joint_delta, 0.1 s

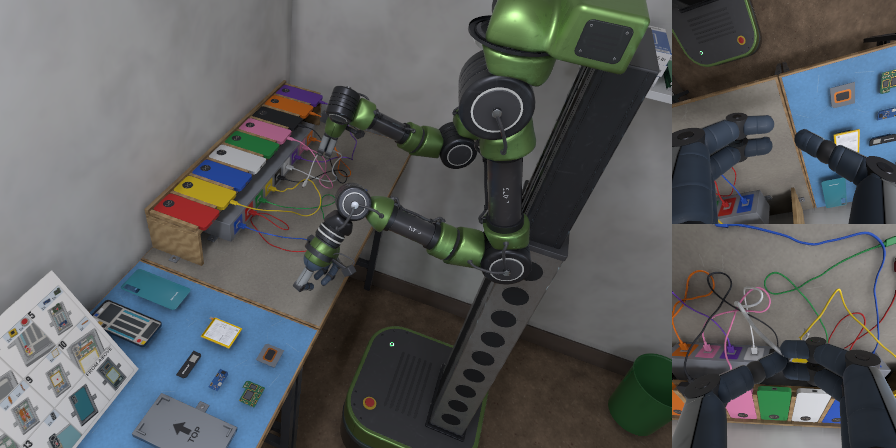R joints -26 4 111 -48 -110 -87, 495 -121 197, 23 -1 -97, -14 99 -5, 0, tips 0 -6 131, 12 6 131, -12 5 131. L joints 12 -26 133 -33 -81 -123, 328 332 162, 8 1 -100, 34 94 3, 18, tips 0 18 129, 12 -17 131, -12 -17 131. Torso joints 788. Base. Camera 76 1048 1063, 22 -70 -68, -92 -37 9

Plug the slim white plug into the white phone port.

R488522467501500517500t500505497i500496498m500496498 L500500500500500500499t500500500i500501500m500500500 B500500500
